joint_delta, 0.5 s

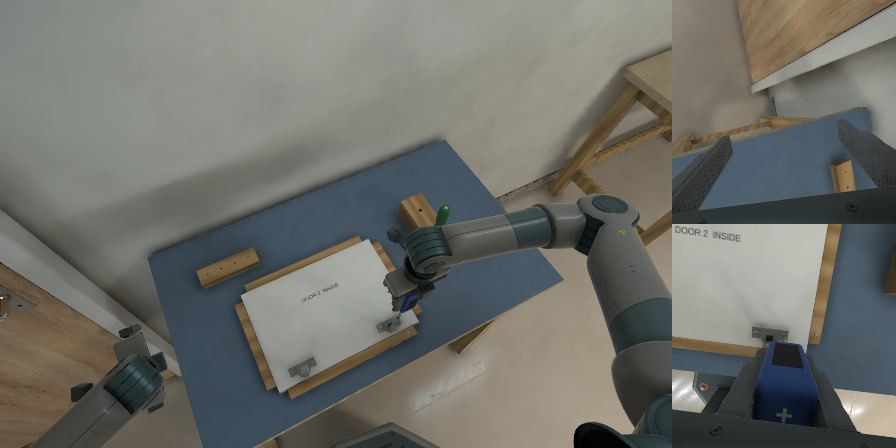R joints 66 36 -86 123 -111 92 78, 466 -131 159, 0 0 -100, 12 -99 0, 42. L joints 46 75 -70 128 -142 75 -22, 513 458 174, 43 21 -88, 88 9 46, 128. Torso joints 869. Base. Camera 187 144 1086, 49 -17 -85, -32 -95 1

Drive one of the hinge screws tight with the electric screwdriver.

R493501496497489493498490 L501499500499501501499501 B500500500
